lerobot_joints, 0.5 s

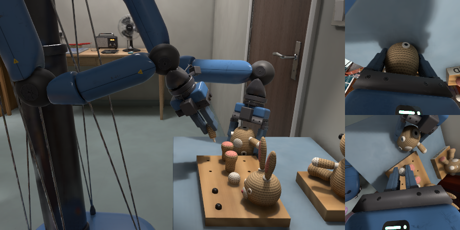R joints -36 6 103 6 -75 110, 477 101 894, 38 40 -83, 86 17 48, 19. L joints 10 19 73 20 -98 -104, 537 220 807, -3 -34 -94, 99 -10 0, 79. Torso joints 705. Base. Camera 794 -542 1188, -53 78 -34, 83 56 0
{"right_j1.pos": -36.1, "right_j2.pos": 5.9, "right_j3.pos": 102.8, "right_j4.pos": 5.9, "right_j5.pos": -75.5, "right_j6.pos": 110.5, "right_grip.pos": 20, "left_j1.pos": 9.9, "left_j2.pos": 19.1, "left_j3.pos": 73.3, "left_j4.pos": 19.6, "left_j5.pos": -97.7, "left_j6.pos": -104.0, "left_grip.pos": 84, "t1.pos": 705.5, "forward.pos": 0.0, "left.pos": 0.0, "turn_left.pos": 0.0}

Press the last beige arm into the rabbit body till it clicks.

{"right_j1.pos": -45.1, "right_j2.pos": 5.7, "right_j3.pos": 102.1, "right_j4.pos": -9.3, "right_j5.pos": -71.7, "right_j6.pos": 80.5, "right_grip.pos": 0, "left_j1.pos": 10.0, "left_j2.pos": 19.3, "left_j3.pos": 72.0, "left_j4.pos": 19.7, "left_j5.pos": -97.1, "left_j6.pos": -104.0, "left_grip.pos": 74, "t1.pos": 705.1, "forward.pos": -0.1, "left.pos": 0.0, "turn_left.pos": 0.0}
